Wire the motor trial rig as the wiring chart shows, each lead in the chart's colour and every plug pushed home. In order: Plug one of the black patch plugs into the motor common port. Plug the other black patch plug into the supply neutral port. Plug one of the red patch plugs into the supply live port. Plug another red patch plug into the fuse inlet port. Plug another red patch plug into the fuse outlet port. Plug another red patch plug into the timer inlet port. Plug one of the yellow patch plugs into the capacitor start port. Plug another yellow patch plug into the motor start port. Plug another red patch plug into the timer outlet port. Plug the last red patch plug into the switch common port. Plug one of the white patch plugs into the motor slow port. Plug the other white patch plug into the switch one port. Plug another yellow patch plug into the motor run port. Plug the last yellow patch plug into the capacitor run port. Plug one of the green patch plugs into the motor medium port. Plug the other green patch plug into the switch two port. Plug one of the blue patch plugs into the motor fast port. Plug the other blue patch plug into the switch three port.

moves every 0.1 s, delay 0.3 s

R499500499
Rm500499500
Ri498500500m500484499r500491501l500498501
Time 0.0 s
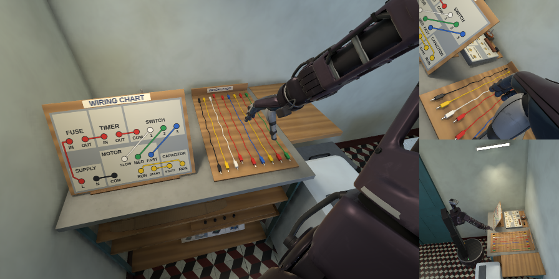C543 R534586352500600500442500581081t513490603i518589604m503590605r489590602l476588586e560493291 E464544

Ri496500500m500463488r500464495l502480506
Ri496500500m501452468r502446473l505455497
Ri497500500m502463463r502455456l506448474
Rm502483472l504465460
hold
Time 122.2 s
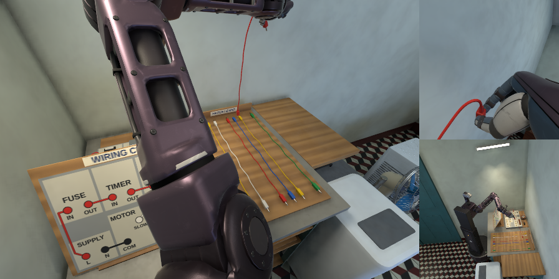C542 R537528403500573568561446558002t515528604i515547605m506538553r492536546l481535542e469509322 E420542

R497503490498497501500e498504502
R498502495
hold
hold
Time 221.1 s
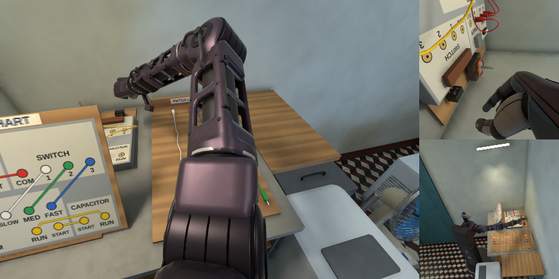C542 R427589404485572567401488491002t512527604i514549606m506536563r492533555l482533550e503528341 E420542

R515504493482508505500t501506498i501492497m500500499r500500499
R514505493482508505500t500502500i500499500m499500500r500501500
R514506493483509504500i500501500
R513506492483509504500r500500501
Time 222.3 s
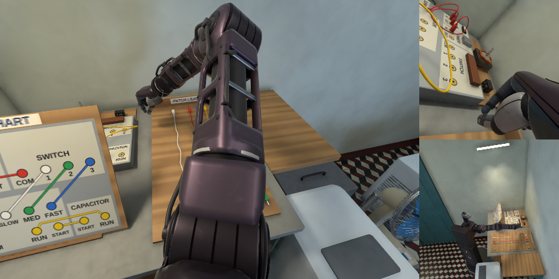C542 R443598394481598507411480540000t513532604i514546605m505536563r492534556l482533550e507524339 E420542

R502509488482508504500
R501509488482508505500
R500510488483508505500
R499510487483509505500
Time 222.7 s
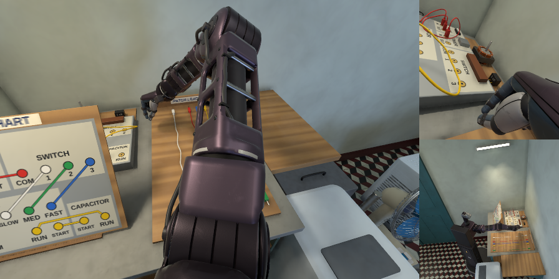C542 R444601389474596485418486555000t513532604i514546605m505536563r492534556l482533550e507525339 E420542

R498510486483509504500
R496510486483507505500
R489510484485502507500
R482509482487496510500
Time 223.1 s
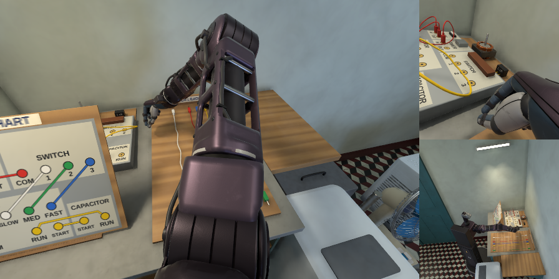C542 R443605383465587467426496567000t513532604i514546605m505536563r492534556l482533550e507528341 E420542

R478506479489493509500
R478502479492493507500
R481497482495493504500
R485491487498494502500
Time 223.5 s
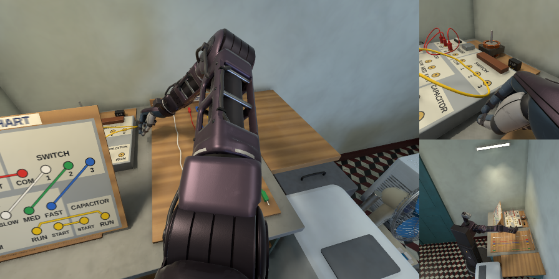C542 R437609376457575450424500565000t513532604i514546605m505536563r492534556l482533550e506536343 E420542

R488477492500494501500
R491464495500493500500
R491453494500492500500
R490451492500491500500
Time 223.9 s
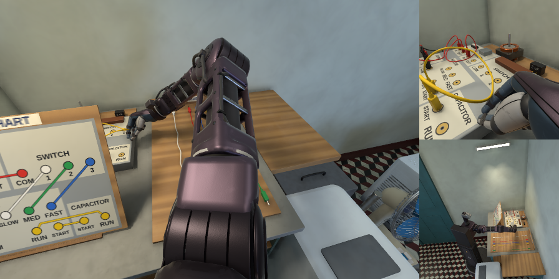C542 R430605370459571443419500558000t513532604i514546605m505536563r492534556l482533550e504536343 E420542

R489457490500492500500
R490466488500494500500
R491471488500495500500
R490470486500494500500
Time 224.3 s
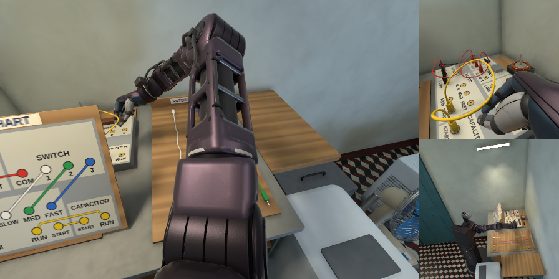C542 R427586368466571438413500549000t513532604i514546605m505536563r492534556l482533550e500525340 E420542

R486465478500493500500
R481462467500492500500
R478470458500491500500
R478481454500492501500
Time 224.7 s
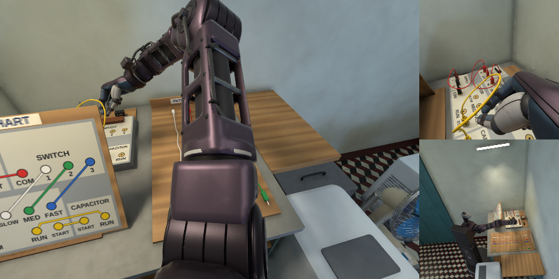C542 R422574362471571436409500541000t513532604i514546605m505536563r492534556l482533550e497518336 E420542

R480495454500493500500
R482503457500494500500
R486509466500495500500
R491510476500496500500
